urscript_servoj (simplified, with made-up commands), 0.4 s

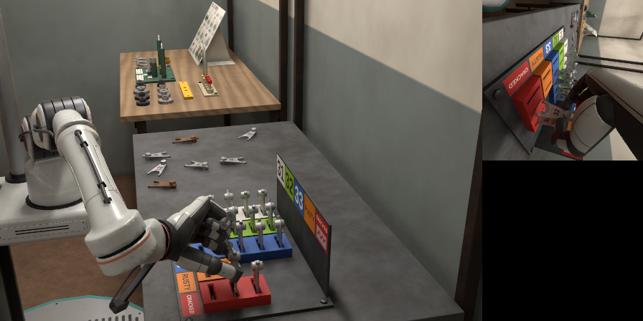R joints 75 63 42 -68 -140 51, 451 -574 89, 84 3 -54, -2 100 4, 8, tips 25 45 154, 25 84 156, 9 64 89, -14 61 79, -31 59 72. Torso joints 391. Base. Camera 290 -1461 665, 17 91 -38, 98 -20 -2
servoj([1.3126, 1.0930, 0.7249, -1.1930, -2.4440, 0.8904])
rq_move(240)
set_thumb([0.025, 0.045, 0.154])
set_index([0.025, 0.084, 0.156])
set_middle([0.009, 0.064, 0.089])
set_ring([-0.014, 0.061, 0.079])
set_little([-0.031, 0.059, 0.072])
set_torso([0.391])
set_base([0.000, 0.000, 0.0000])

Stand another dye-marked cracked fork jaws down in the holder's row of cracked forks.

servoj([1.3121, 1.0989, 0.7359, -1.2222, -2.4188, 0.8529])
rq_move(255)
set_thumb([0.025, 0.055, 0.150])
set_index([0.027, 0.075, 0.152])
set_middle([0.009, 0.063, 0.089])
set_ring([-0.014, 0.062, 0.079])
set_little([-0.030, 0.059, 0.073])
